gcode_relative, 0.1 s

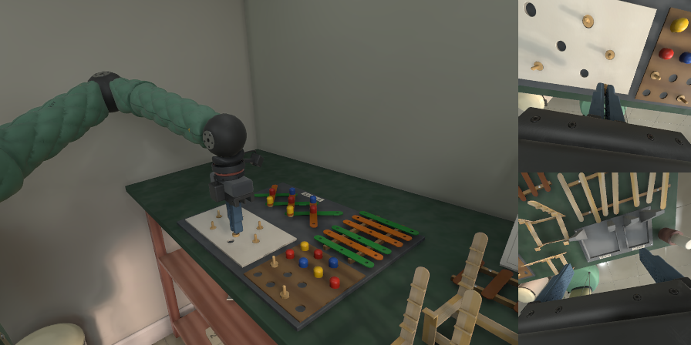R 679 -510 255, 0 0 -100, 0 -100 0, 110. L 585 126 74, 0 -1 -100, 0 -100 1, 4. Base. Camera 309 -445 422, 49 80 -34, 83 -54 -9

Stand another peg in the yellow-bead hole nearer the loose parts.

T2 G91 G1 X1.4 Y12.1 Z-12.1 A0.0 B0.0 C0.0 S0.0
M100 (base) 0.1 0.0 -0.1
